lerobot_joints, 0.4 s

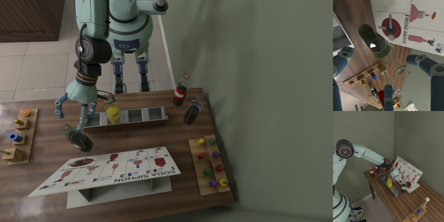R joints 8 25 100 -61 22 86, 600 -177 231, 48 -42 -77, 58 -51 64, 94, tips 0 -76 146, 39 22 147, -39 22 147. Torso joints 263. Base. Camera 876 44 811, -43 15 -89, 14 99 10
{"j1.pos": 8.3, "j2.pos": 25.4, "j3.pos": 100.3, "j4.pos": -60.5, "j5.pos": 22.5, "j6.pos": 85.9, "grip.pos": 66, "thumb_x.pos": 0.0, "thumb_y.pos": -75.8, "thumb_z.pos": 146.1, "index_x.pos": 39.0, "index_y.pos": 22.0, "index_z.pos": 146.9, "middle_x.pos": -38.6, "middle_y.pos": 22.2, "middle_z.pos": 146.8, "t1.pos": 263.4, "forward.pos": 0.0, "left.pos": 0.0, "turn_left.pos": 0.0}

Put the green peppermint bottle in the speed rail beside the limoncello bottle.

{"j1.pos": 9.8, "j2.pos": 34.0, "j3.pos": 95.5, "j4.pos": -69.4, "j5.pos": 19.7, "j6.pos": 94.4, "grip.pos": 66, "thumb_x.pos": 0.0, "thumb_y.pos": -75.8, "thumb_z.pos": 146.0, "index_x.pos": 39.3, "index_y.pos": 22.1, "index_z.pos": 146.9, "middle_x.pos": -38.7, "middle_y.pos": 22.2, "middle_z.pos": 146.8, "t1.pos": 263.4, "forward.pos": 0.3, "left.pos": 0.1, "turn_left.pos": 0.0}
